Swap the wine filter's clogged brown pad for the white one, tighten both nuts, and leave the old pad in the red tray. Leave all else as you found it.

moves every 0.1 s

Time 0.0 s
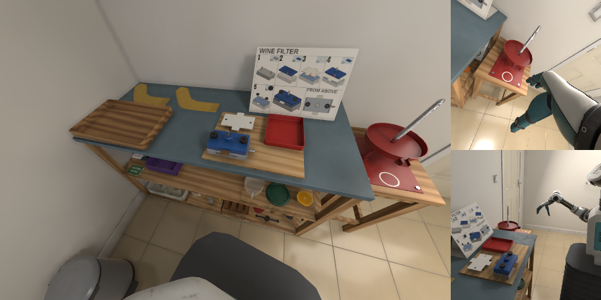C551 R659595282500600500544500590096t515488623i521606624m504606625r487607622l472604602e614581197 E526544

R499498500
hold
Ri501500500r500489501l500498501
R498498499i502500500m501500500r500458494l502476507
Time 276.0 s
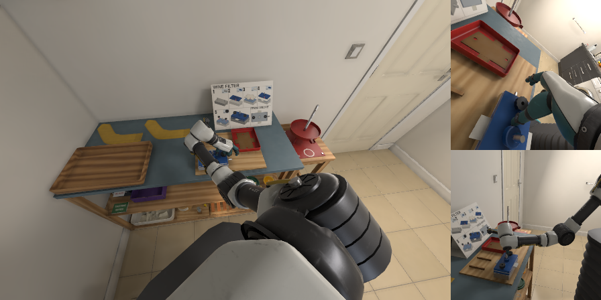C550 R498662382503600499600498506094t517497626i524606624m507606625r490541566l478539560e505618308 E459550

hold
hold
Rt502466484
hold
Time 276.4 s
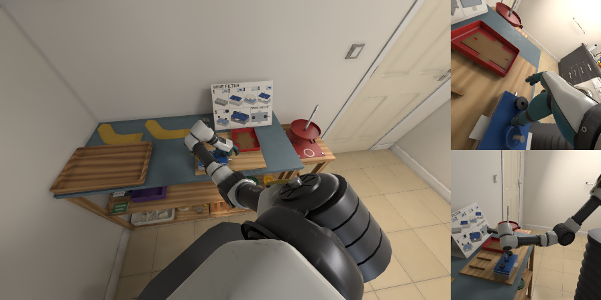C550 R498662382502600499600498506094t517497626i524606624m507606625r490541566l478539560e505618308 E459550

Rt501465484
hold
hold
hold
Rt501465483
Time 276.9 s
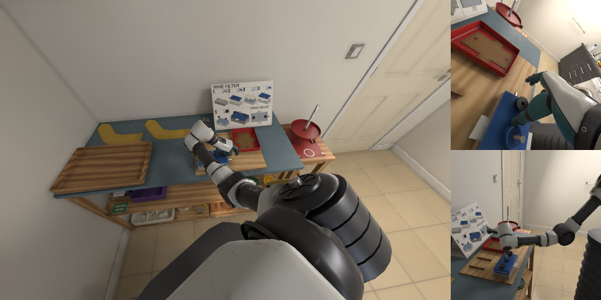C550 R499662382503600499600497505095t517496626i524606624m507606625r490541566l478539560e505618308 E459550

Rt501464483
hold
Rt501464482
hold
hold
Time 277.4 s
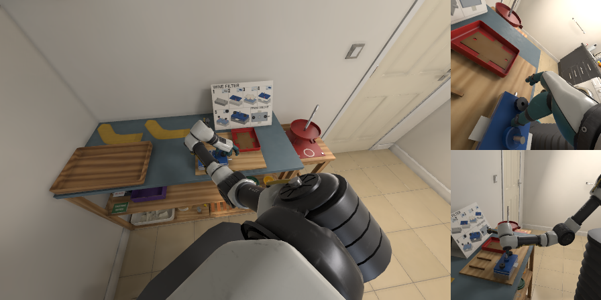C550 R499662382503600499600497505096t517495625i524606624m507606625r490541566l478539560e505618308 E459550

hold
Rt500464482
hold
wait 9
Rt499464482
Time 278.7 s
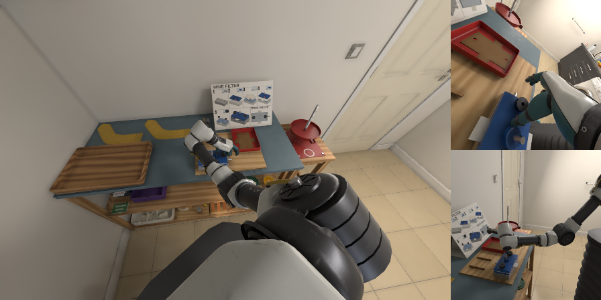C550 R499662382503600499600497505096t516495625i524606624m507606625r490541566l478539560e505618308 E459550

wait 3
Rt499463481
Rt499462480
R489496499t499463481
R488487499500493503500
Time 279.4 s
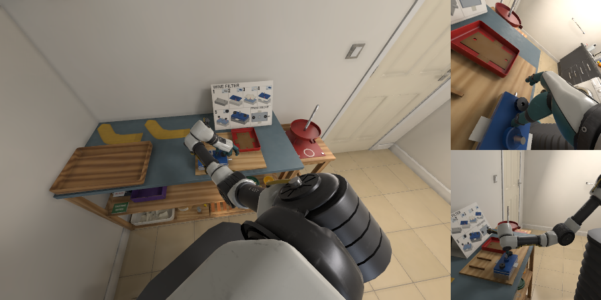C550 R499662382503600499600497505096t517495625i524606624m507606625r490541566l478539560e505618308 E459550

R488476500500486503500
R491467499501482504500
R494466496502481504500t495464482
R500472494506484505500t495472484
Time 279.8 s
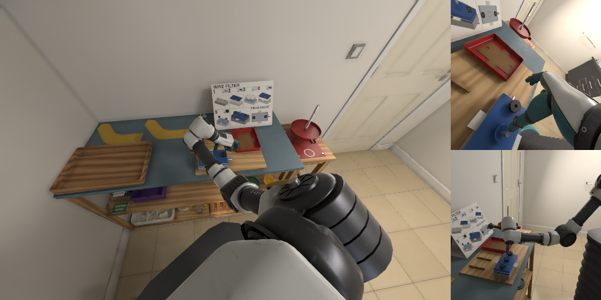C550 R498651382501600502597499526096t517476618i524606624m507606625r490541566l478539560e508621305 E459550

R503478493511487507500t494473485
R511483494515491507500t498507504
R515484494516492508500t500515508
R517484494517492508500t500515507
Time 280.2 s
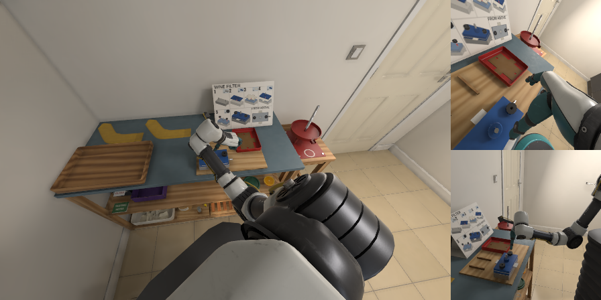C550 R503645381490598520593502538096t515480620i524606624m507606625r490541566l478539560e519627298 E459550

R516484493517492508500
R515484493517492507500t500505502
R514484493516493507500
R514485493516493507500
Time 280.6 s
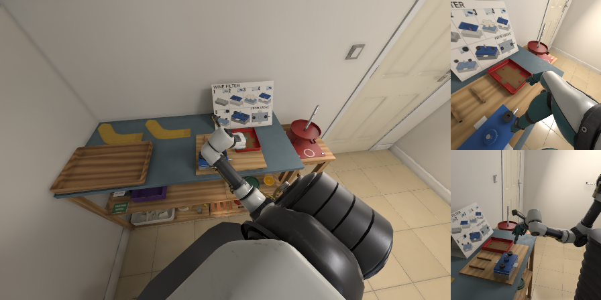C550 R508639380478590539588501547096t515487623i524606624m507606625r490541566l478539560e534630290 E459550

R514485493516493507500
R510489495512494505500
R505494497506497503500
hold
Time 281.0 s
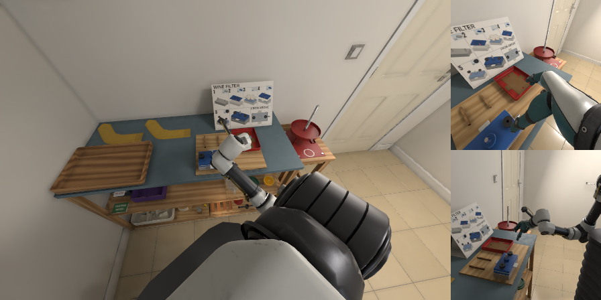C550 R511636379470582549585500553096t515488623i524606624m507606625r490541566l478539560e548630284 E459550

R498499500
hold
hold
hold
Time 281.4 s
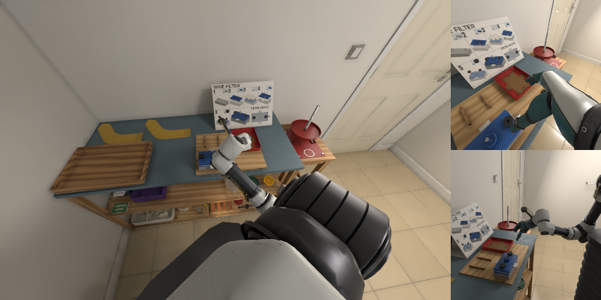C550 R511636379470582548585500553096t515488623i524606624m507606625r490541566l478539560e548630284 E459550

hold
hold
hold
hold
